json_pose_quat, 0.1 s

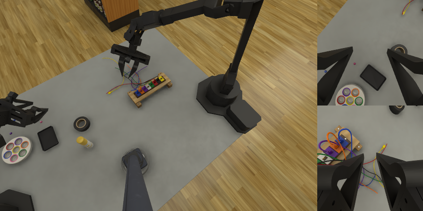R 320 -138 101, -18 50 -85, 63 72 29, 23. L 336 207 128, 35 -44 -83, -80 -60 -2, 66. Camera -107 -33 647, 38 -24 -90, -53 -85 0
{"right": {"position": [0.320, -0.138, 0.101], "rotation": [0.171, -0.307, -0.911, -0.217], "gripper": 0.023}, "left": {"position": [0.336, 0.207, 0.128], "rotation": [0.122, 0.852, -0.433, 0.266], "gripper": 0.066}}

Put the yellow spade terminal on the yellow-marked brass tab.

{"right": {"position": [0.331, -0.113, 0.089], "rotation": [0.201, -0.483, -0.826, -0.209]}, "left": {"rotation": [0.121, 0.852, -0.433, 0.267]}}
